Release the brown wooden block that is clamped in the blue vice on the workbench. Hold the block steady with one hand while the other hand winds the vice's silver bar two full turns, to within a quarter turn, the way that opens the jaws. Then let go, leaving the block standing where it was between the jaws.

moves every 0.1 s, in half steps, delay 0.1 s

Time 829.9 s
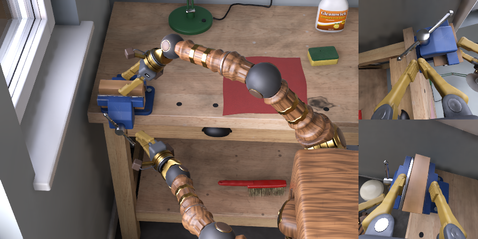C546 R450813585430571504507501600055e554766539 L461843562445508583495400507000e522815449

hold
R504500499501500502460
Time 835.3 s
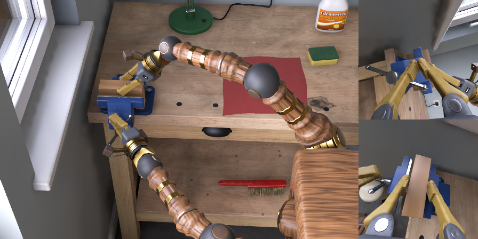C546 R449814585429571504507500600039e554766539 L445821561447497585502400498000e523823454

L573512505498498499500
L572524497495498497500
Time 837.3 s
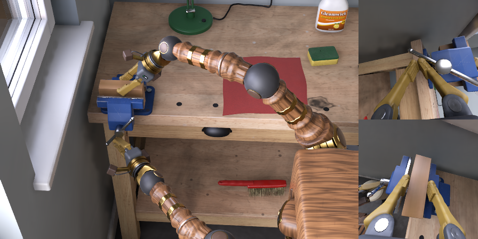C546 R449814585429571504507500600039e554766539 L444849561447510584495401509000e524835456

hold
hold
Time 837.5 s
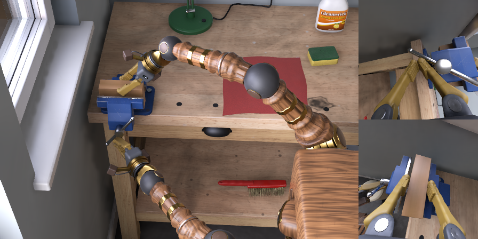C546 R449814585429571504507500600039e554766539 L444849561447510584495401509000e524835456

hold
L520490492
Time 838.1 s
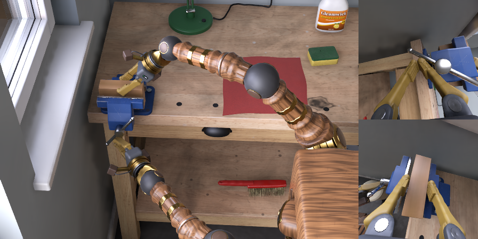C546 R449814585429571504507500600039e554766539 L444849561447510584495400509000e523835455

hold
hold
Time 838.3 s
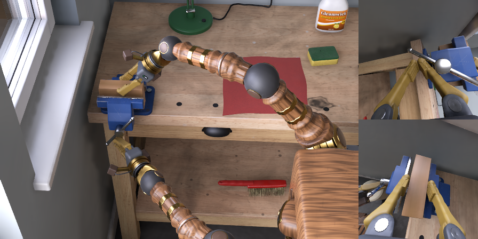C546 R449814585429571504507500600039e554766539 L444849561447510584495400509000e523834455

L530484482500498500500
L536488468
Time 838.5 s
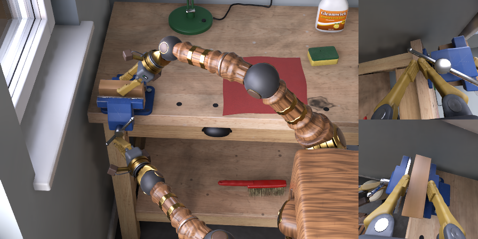C546 R449814585429571504507500600039e554766539 L445849561447510584495400509000e523834455

L540492454498496499500e475450445
L543500449497496497500
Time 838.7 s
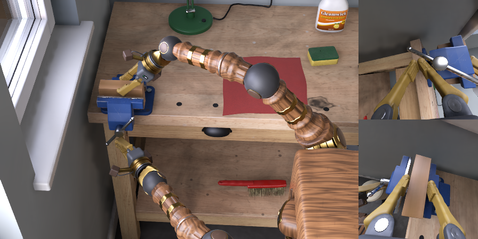C546 R449814585429571504507500600039e554766539 L447848557446510583495401509000e521827450

L538468453500496500500
L527422458507498504500
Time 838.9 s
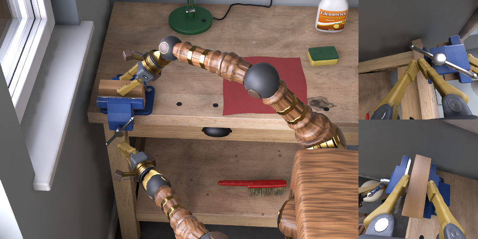C546 R449814585429571504507500600039e554766539 L449848553445511583494401509000e519821445

L505380475513500509500
L482358495516502510500
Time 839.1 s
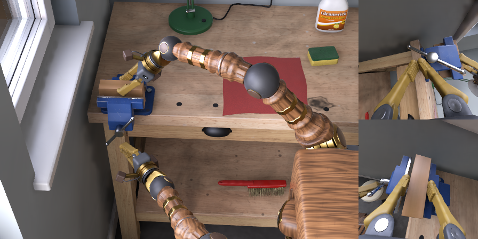C546 R449814585429571504507500600039e554766539 L450841551444508582495400506000e519816441

L472366525514502512500
L475386547514502510500
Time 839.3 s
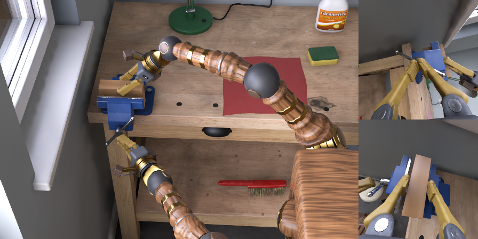C546 R449814585429571504507500600039e554766539 L447830552444503583499400502000e519815442

L494426554
L514458546
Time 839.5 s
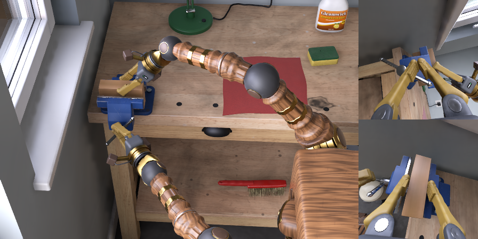C546 R449814585429571504507500600039e554766539 L444822557445499583501400500000e521817448

L543486533
L568506519500500500500
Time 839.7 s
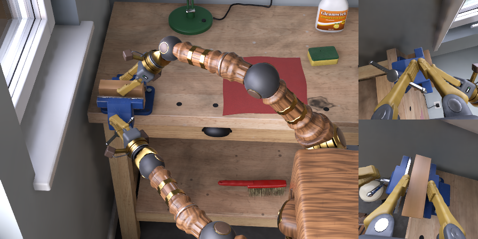C546 R449814585429571504507500600039e554766539 L445822560445499583501400499000e523818452

L583522506498500499500
L583548498494498495500
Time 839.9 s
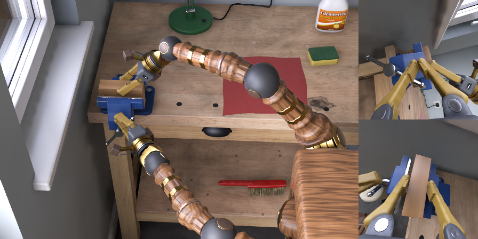C546 R449814585429571504507500600039e554766539 L450822560444498583501400499000e523813450

L586582501489500491500
L576608504486500490500
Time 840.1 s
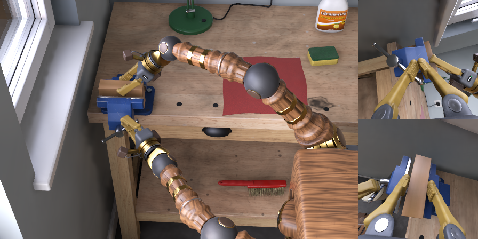C546 R449814585429571504507500600039e554766539 L455827559443501582500400501000e523809448

L552616505486502490500
L519608507486502490500
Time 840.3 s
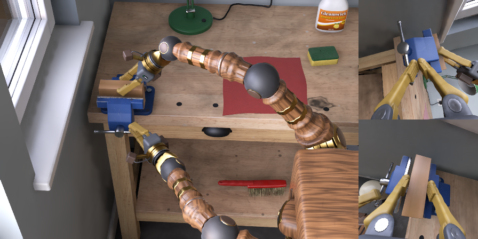C546 R449814585429571504507500600039e554766539 L460835560443505582498400504000e523809449

L488590502489502491500
L470570503
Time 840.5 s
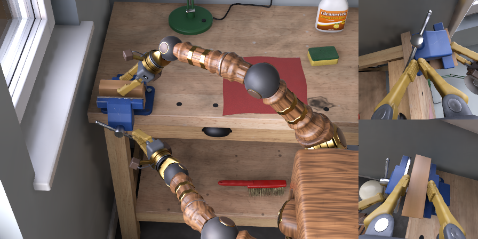C546 R450814585429571504507500600039e554766539 L459843560444509582495400508000e523812449

L457544503494502495500
L448522499498502499500
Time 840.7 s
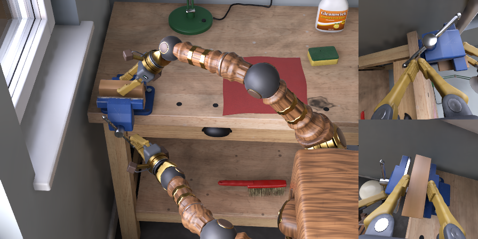C546 R450814585429571504507500600039e554766539 L456847560444511582494401509000e522817450

L444504496
L457496482
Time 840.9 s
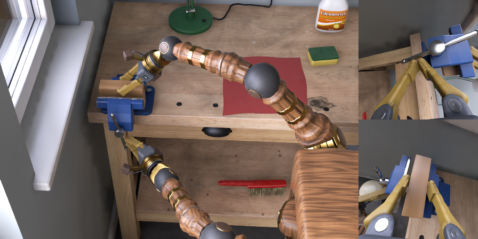C546 R450814585429571504507500600039e554766539 L451849561445512583494401510000e522823452

L484494461
L512496438
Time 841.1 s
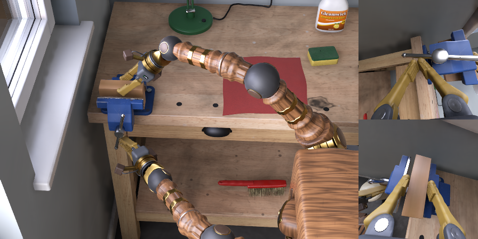C546 R450814585429571504507501600039e554766539 L447849559445512582493401510000e522825451

L533464438505500503500
L530418449508500506500
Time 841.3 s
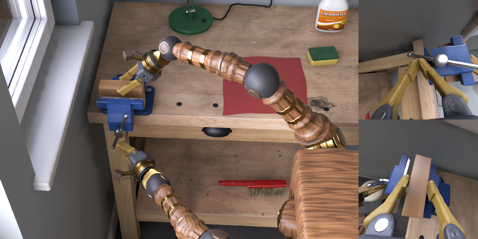C546 R449814585429571504507500600039e554766539 L449849553444512582494401510000e519821445

L510378470513500509500
L486358494516502512500
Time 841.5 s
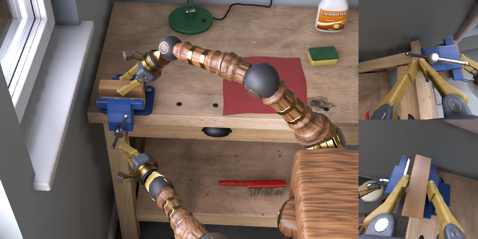C546 R449814585429571504507500600039e554766539 L450841550444508582496400507000e519815441

L474364525516502512500
L473384548514502510500
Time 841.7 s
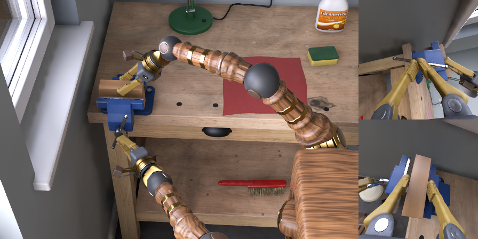C546 R449814585429571504507500600039e554766539 L447830551444503583499400503000e519814441

L491424553
L514460546
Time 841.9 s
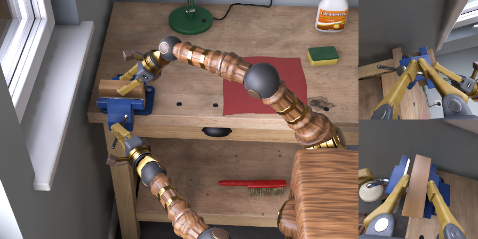C546 R449814585429571504507500600039e554766539 L444822556445499583501400500000e521817448

L547488532
L575510519500500500500
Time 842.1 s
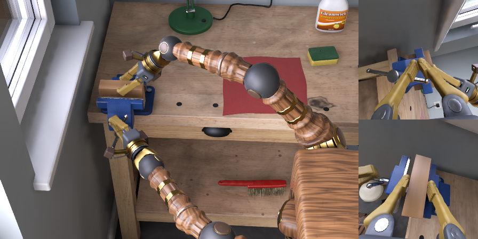C546 R449814585429571504507500600039e554766539 L445822559445499583501400499000e522817451

L592528507498500499500e500466481
L597564502492500494500e497480482
